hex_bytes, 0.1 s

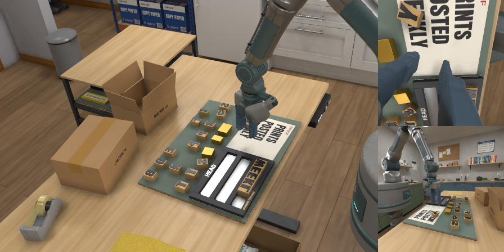R 120 914 1090, -1 100 0, 63 0 -78, 40. Base. Camera 982, -6 62 78, 99 10 0

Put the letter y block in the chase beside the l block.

8BD74080B8008008688EF800800800
